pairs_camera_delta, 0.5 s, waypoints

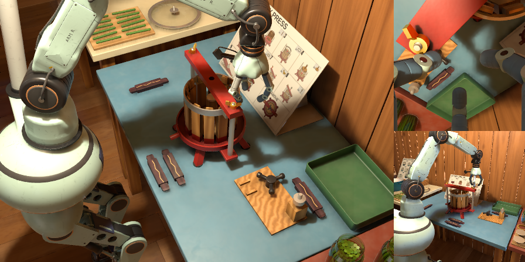R 140 -100 1261, 1 68 73, 78 -47 42, 48, tips 0 -30 146, 28 17 146, -29 17 147. Base. Camera 1136, -1 -68 -73

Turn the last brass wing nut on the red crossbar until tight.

position x=-17 y=+15 z=-11 rotation rx=-0.1 ry=-11.8 rz=-12.9 grip=+2 thumb thumb_x=+0 thumb_y=-4 thumb_z=+0 index index_x=+0 index_y=+0 index_z=+0 middle middle_x=+0 middle_y=+0 middle_z=+0 | base forward=+0 left=+0 turn_left=+0.0
